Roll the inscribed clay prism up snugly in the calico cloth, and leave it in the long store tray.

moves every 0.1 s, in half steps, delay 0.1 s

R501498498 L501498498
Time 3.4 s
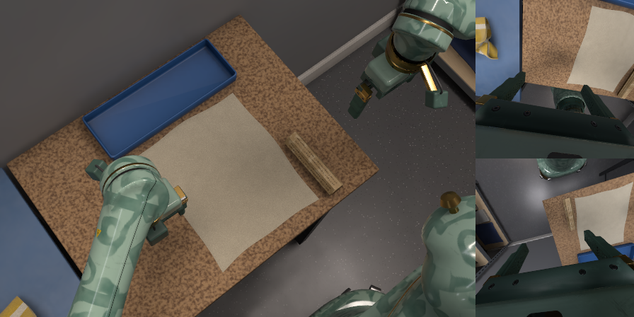C570 R572713360500600500420500440110e643673374 L477731304501600499580500559110e465695236

B502503500
B506509500
B510517500
B514523500
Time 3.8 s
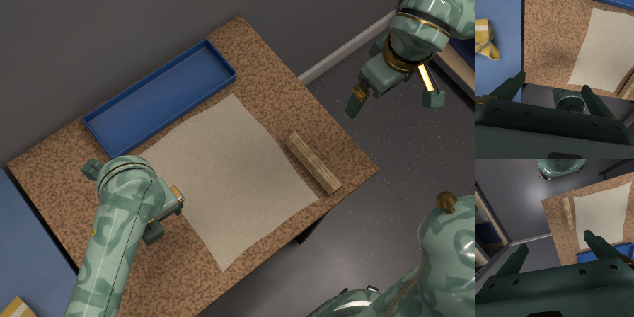C570 R566713359500600500420500440110e638673374 L471731303500600499580500559110e460695235

B517526500
R500500500 L500500500 B516526500
B513521500
B509514500
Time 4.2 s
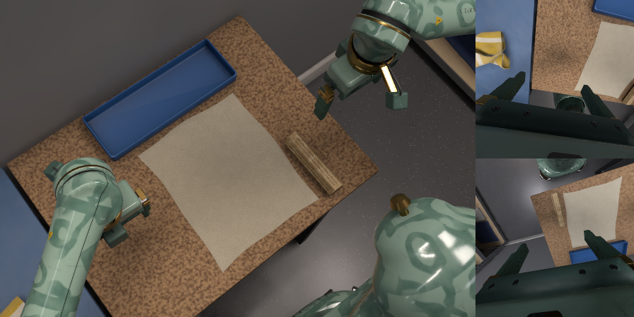C570 R555713359500600500420500440110e626673373 L460731303501600499580500559110e448695235

hold
hold
hold
hold
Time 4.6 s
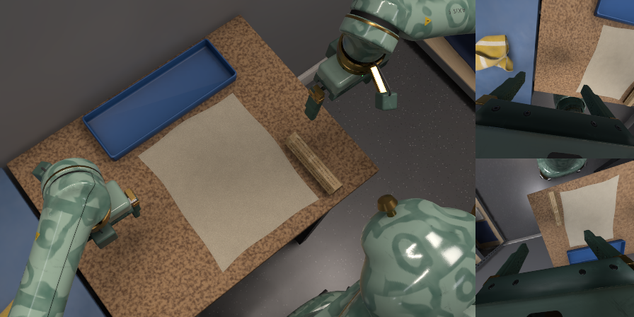C570 R554713359500600500420500440110e624673373 L459731302501600499580500559110e446695235

hold
hold
hold
hold
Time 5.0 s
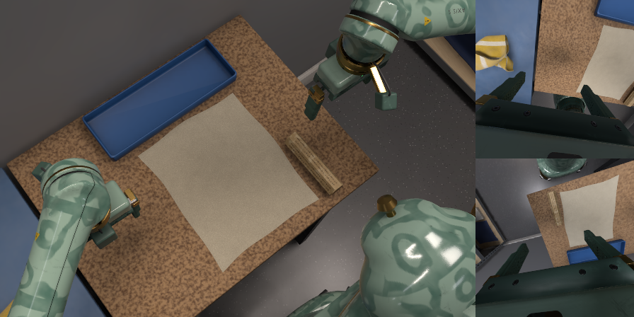C570 R554713359500600500420500440110e624673373 L459731302501600499580500559110e446695235

R501500498500500500497
R501510498
R502524497500500500493
R502548494500498500500
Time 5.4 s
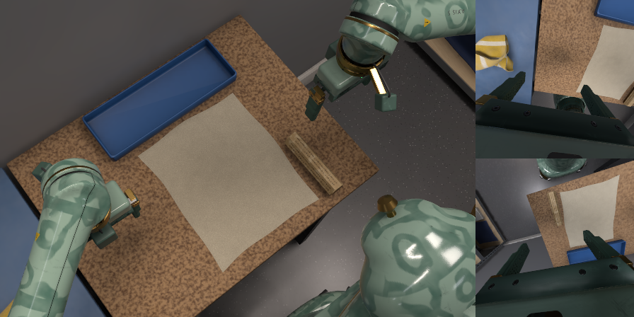C570 R554716358500600500420500440100e625675373 L459731302501600499580500559110e446695235

R502568494500498500488
R503590492500498500500
R505604491500498500489
R504612488
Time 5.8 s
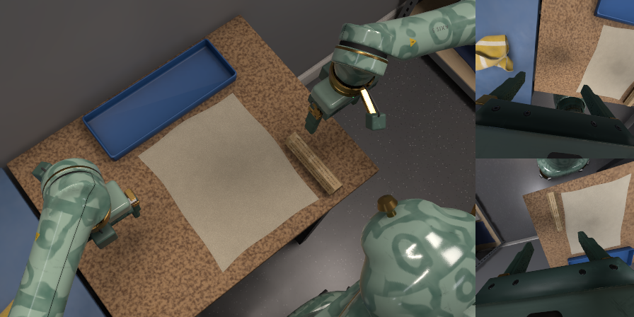C570 R555737357501600500421500439077e625684378 L459731303501600499580500559110e446695235

R504612488500498500488
R504610488502496501500
R506604487500496503500
R507590485
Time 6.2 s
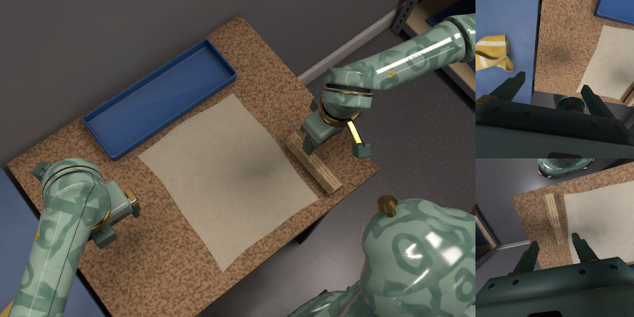C570 R555761354500600500422500437065e623697381 L459731302501600499580500559110e446695235

R508574483
R507552485
R504530488
R502512494500500500500
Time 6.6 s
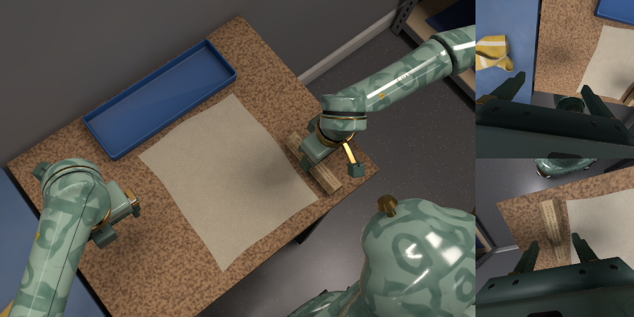C570 R556771352500600500422500437065e623704382 L459731302501600499580500559110e446695235

hold
hold
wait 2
R499510502500500500493
R496522505500500500488
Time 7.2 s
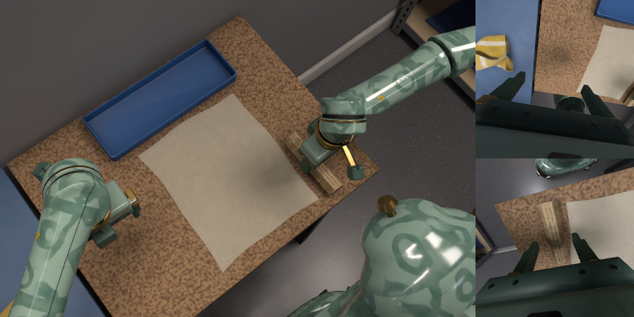C570 R556772352500600500422500437065e622705382 L459731302501600499580500559110e446695235

R496536505
R498546503
R499540502
R500528500
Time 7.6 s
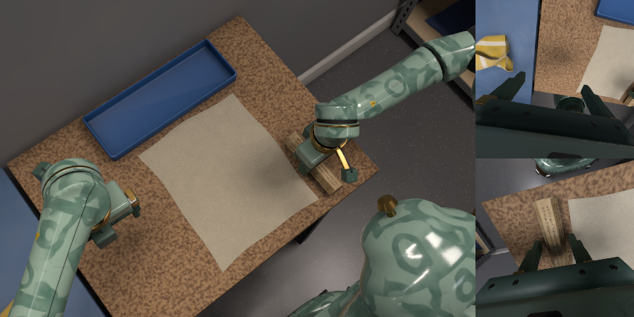C570 R555780353500600500422500437053e621709382 L459731303501600499580500559110e446695235

R500514500
hold
hold
R501498498500500500477
hold
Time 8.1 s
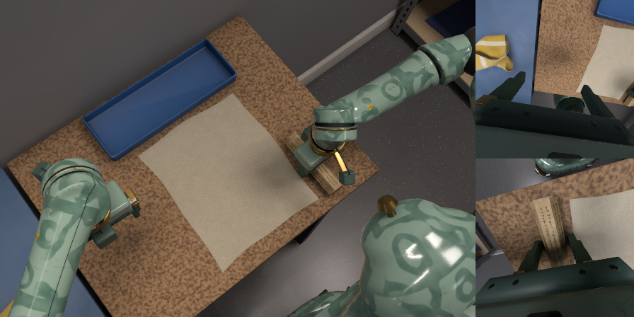C570 R555782353500600500422500437053e621710382 L459731302501600499580500559110e446695235

hold
hold
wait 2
R500488500
R496472499500504500500
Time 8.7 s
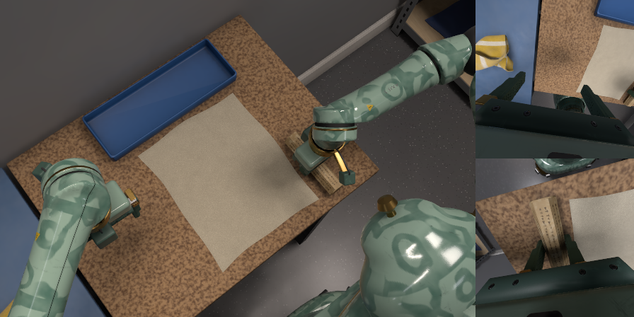C570 R555781353500600500422500437038e621710382 L459731303501600499580500559110e446695235

R485450493500508500500
R473440489500516500500
R467452487500532500500
R466472486500548500500
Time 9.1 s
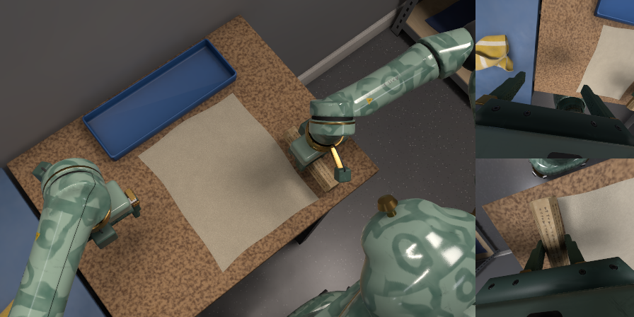C570 R550771350500600500412500453038e616705382 L459731302501600499580500559110e446695235

R460488486502556501500
R454496484502558501500
R454500481500558500500
R452500480500558500500
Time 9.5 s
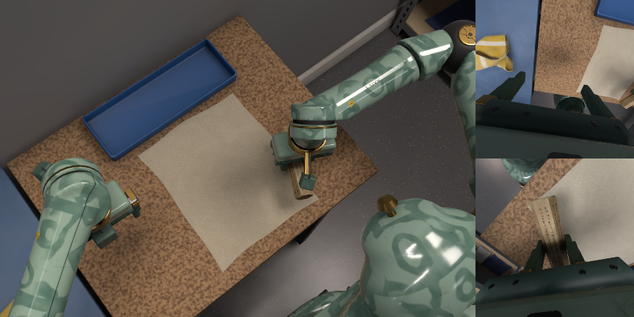C570 R540770347501600500400501494038e606707381 L459731303501600499580500559110e446695235

R451502482502556501500
R451502482502556501500
R451502482502556501500
R452502480500558503500
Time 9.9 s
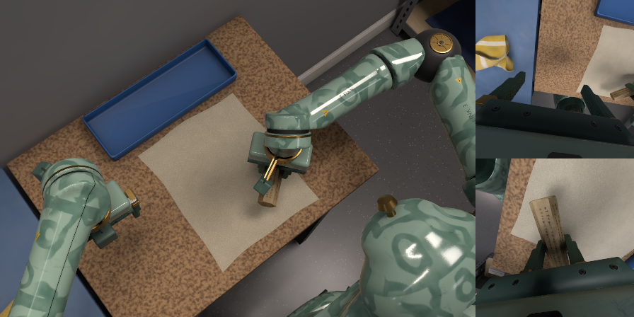C570 R529771343501600500407501536038e595711378 L459731303501600499580500559110e446695235

R454502481500558503500
R455504483502556501500e456526481
R458506485500554500500
R467516487500548500500
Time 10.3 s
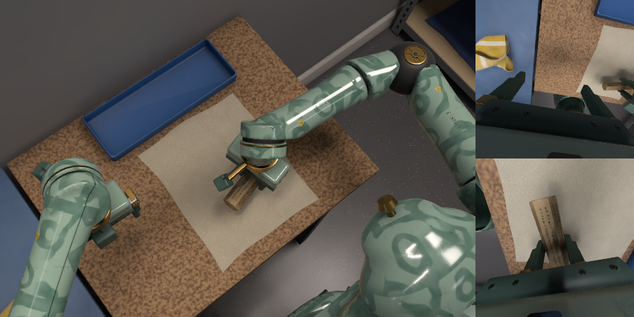C570 R520773339501600500430501571038e585716374 L459731303501600499580500559110e446695235

R479530491500532503500
R489544494502518501500
R497538498500508500500
R500524497
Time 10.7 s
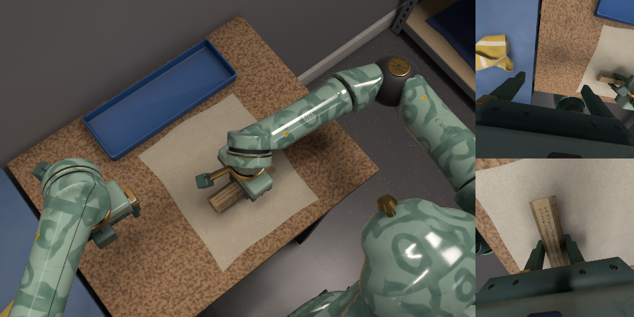C570 R517781338501600500439500579038e583722371 L459731303501600499580500559110e446695235

R501510498
hold
hold
R503500500500500500516
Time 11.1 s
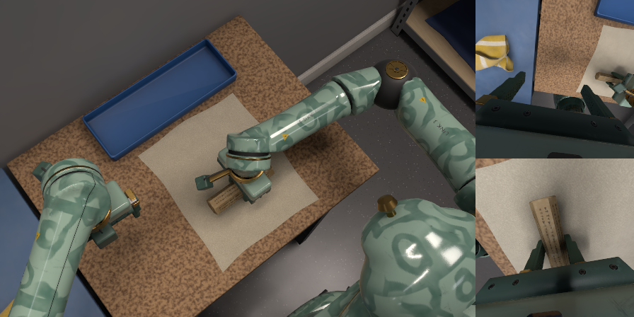C570 R517782338500600500439500579038e583723371 L459731302501600499580500559110e446695235

hold
hold
hold
R500496500
R500488500
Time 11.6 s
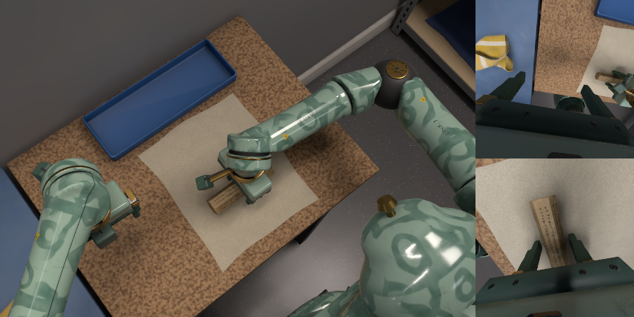C570 R518782338500600500439500579054e583723372 L459731302501600499580500559110e446695235

R501476498 L503500500500500500496
R504456498502498501500 L511504499
R512442497502494501497 L525512497500500500490
R528456494500472500500 L547526496
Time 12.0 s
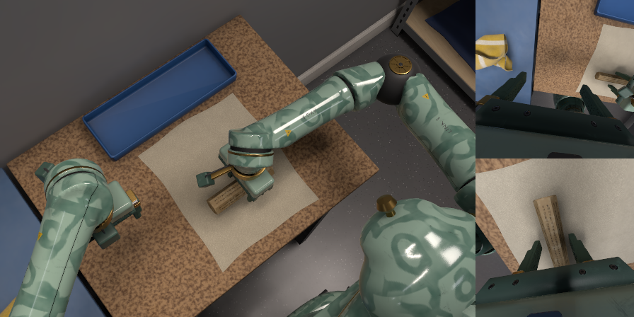C570 R519772338499600500435499576051e584718373 L462733302501600499580500559096e446696235

R543480491500450497496 L565540495500500500485
R553496488500440497500 L582550496
R555498488498436499497 L593556494500498500486
R557500486498436499500e537492514 L597558493
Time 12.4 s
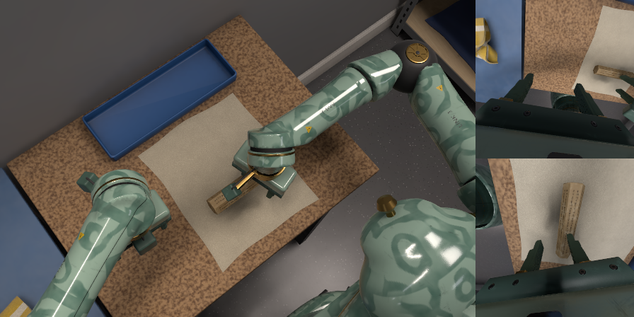C570 R529771336500600500411500546044e590713376 L477743302500600499580501560067e446698238

R557498486500436500497e537492514 L599558494503500500486
R557500486500438500500 L598558495
R558500487500438497496 L596560494501498498486
R558500487500438497500 L595560493
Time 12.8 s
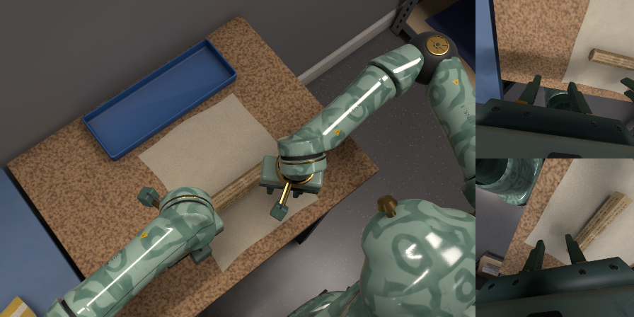C570 R541771333500600500400500500037e598710379 L498756301500600500580501560039e447702250

R554500486498438499497 L589562494501500498495e520538574
R551504487498440499500 L568562495e520546559
R544510489500442500500 L544562499e515548540
R533526490501452498500 L524562499e511550521
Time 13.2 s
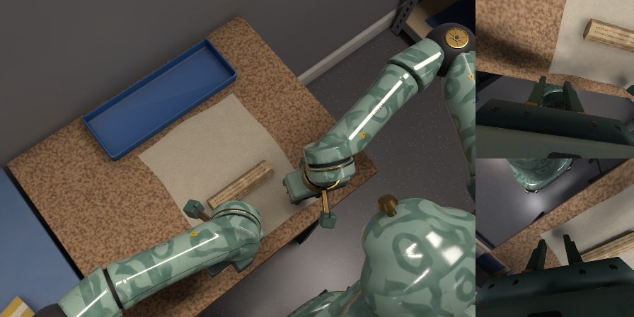C570 R552773331499600500410499456034e605707381 L513769300500600500580500560034e451711263

R522540494500464497500 L513560500e505552509
R510538497498478499500 L506548499500498500500e504542501
R504528498500488500500 L501534498e502528497
R501514498 L501516498
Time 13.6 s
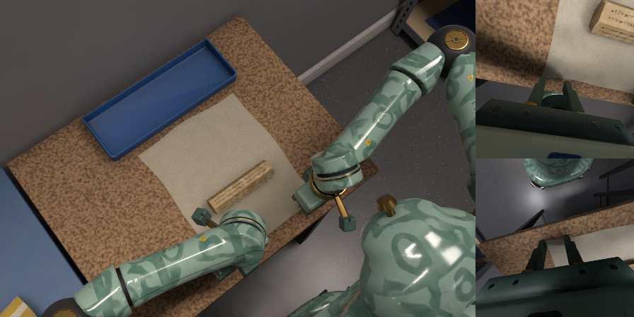C570 R555780331500600500420500440034e606710381 L514780300500600499579501561034e452719264

R501506498500498500500
hold
L500498500
hold
hold
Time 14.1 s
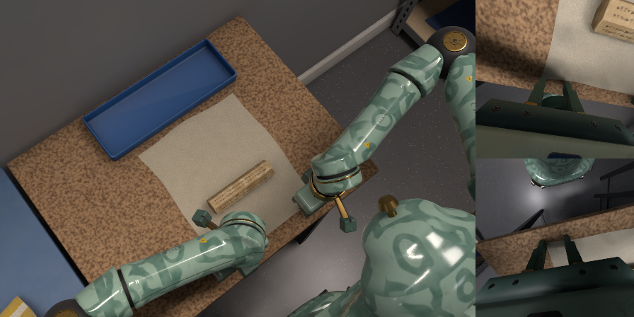C570 R555781331500600500421500439034e606711381 L514780300500600500579500561034e452720264

R500498500
hold
hold
R501498498
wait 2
R497504500 L501504498
R492512507 L500514497
R492516507 L501516496
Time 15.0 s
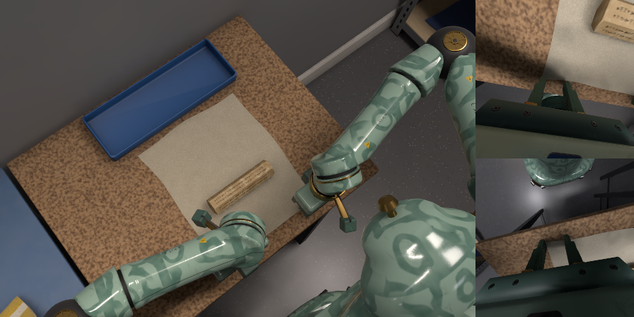C570 R554782331500600500421500439034e606711381 L514782299500600500579500561034e452721264

R495510503 L500510497
R499510502 L500506500
R499508502 L500506500
R502506501
